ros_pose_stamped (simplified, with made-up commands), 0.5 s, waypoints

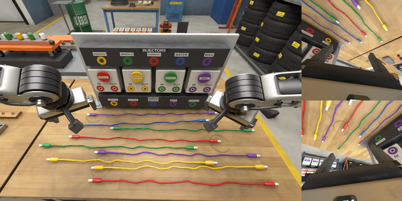R 404 -255 180, 36 -30 -88, 66 76 1, 110. L 405 253 200, 39 20 -90, -45 89 0, 110. Base. Head 0 46. Camera 121 0 553, 70 0 -72, 0 -100 0
right_pose: {position: {x: 0.4036, y: -0.2554, z: 0.1802}, orientation: {x: 0.340, y: 0.909, z: -0.082, w: 0.228}}
right_gripper: {position: 0.1100}
left_pose: {position: {x: 0.4052, y: 0.2525, z: 0.1996}, orientation: {x: -0.228, y: 0.947, z: 0.054, w: 0.218}}
left_gripper: {position: 0.1100}
base: {forward: 0.0000, left: 0.0000, turn_left: 0.000}
head: {pan: 0.000, tilt: 0.802}

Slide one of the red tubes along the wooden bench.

right_pose: {position: {x: 0.4015, y: -0.2607, z: 0.1467}, orientation: {x: 0.500, y: 0.826, z: -0.132, w: 0.225}}
right_gripper: {position: 0.0360}
left_pose: {position: {x: 0.4053, y: 0.2526, z: 0.1995}, orientation: {x: -0.228, y: 0.947, z: 0.053, w: 0.218}}
